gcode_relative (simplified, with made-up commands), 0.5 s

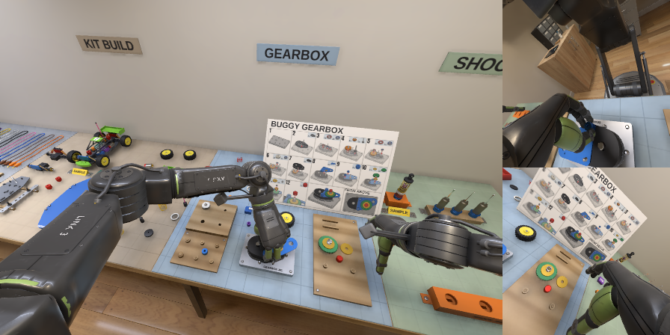R 458 -232 112, -1 -1 -100, 100 0 -1, 96, tips 15 -13 123, 24 105 124, 6 106 125, -10 40 66, -21 39 59. L 415 41 64, 1 -1 -100, 81 59 0, 8, tips 17 -36 123, 24 -60 125, 5 -59 124, -10 -43 56, -22 -41 51. Base. Camera 106 17 631, 74 16 -65, 21 -98 0

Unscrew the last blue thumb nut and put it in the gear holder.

T1 G91 G1 X-0.2 Y0.4 Z0.2
T2 G91 G1 X-2.3 Y1.1 Z1.6 A-0.2 B0.7 C37.5 S0.0
T2 M100 (thumb) -2.4 3.9 1.5
T2 M100 (index) -0.5 -1.0 0.6
T2 M100 (middle) -0.7 -1.1 1.3
